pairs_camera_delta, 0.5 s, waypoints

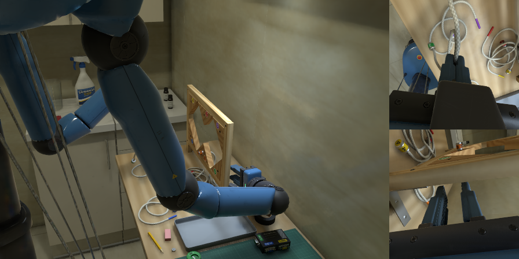R 132 143 1178, -41 -24 88, -3 -96 -28, 25. L -184 8 1277, 12 84 53, 98 0 -22, 5. Base. Camera 731, 2 -90 -43

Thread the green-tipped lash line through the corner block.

R: position x=+0 y=+0 z=+0 | L: position x=+4 y=-49 z=+8 rotation rx=+6.1 ry=+7.6 rz=+0.0 grip=-5 | base forward=+0 left=+0 turn_left=+0.0
